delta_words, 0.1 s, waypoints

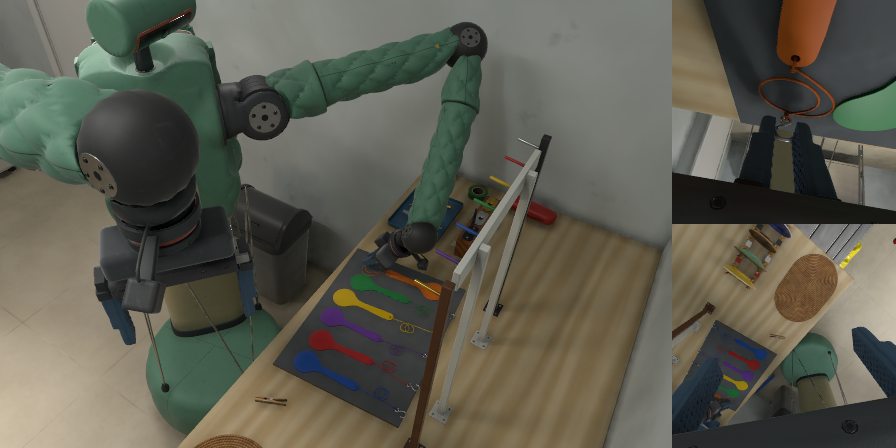R -150 448 346, 0 100 0, -95 0 -30, 110. L 96 1085 1032, -53 77 36, -56 0 -83, 16. Camera 1120, 0 68 73, 100 0 0

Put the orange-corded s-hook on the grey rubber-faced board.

R right 0 tipaway 0 L left 1 down 6 away 1 tipaway 0 close 5
